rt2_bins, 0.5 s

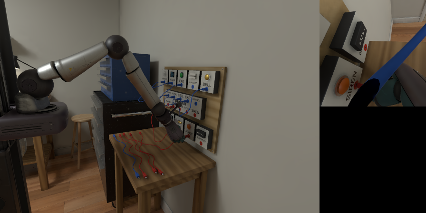R 728 -97 82, 70 37 -62, 1 -86 -50, 0, tips 15 37 125, 16 55 126, 6 43 74, -10 40 66, -22 39 60. Base. Camera 200 -785 456, 46 86 -23, 89 -46 4

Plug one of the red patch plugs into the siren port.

0 134 129 131 128 128 128 255 129 146 119 131 110 119 128 128 125 128 128 125 129 128 126 128 128 128
